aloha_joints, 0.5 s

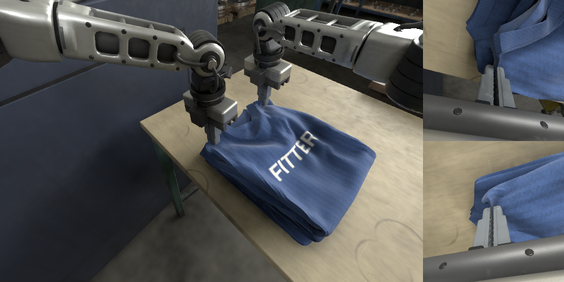R joints 88 15 -94 51 -95 88 85, 592 -151 898, 3 -12 -99, -75 -66 6, 3. L joints 100 12 -111 87 -75 68 29, 447 -5 893, -2 -9 -100, -66 -75 8, 3. Torso joints 386. Base. Head 0 49. Camera 118 0 1256, 66 0 -75, 0 -100 0
[1.754, 0.212, -1.941, 1.515, -1.317, 1.179, 0.499, 0.03, 1.537, 0.263, -1.641, 0.898, -1.662, 1.535, 1.484, 0.03, 0.386, 0.000, 0.000, 0.000, 0.000, 0.850]

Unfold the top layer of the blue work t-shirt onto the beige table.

[1.754, 0.212, -1.941, 1.515, -1.317, 1.179, 0.499, 0.02, 1.538, 0.251, -1.668, 0.839, -1.714, 1.490, 1.460, 0.01, 0.386, 0.000, 0.000, 0.000, 0.000, 0.850]
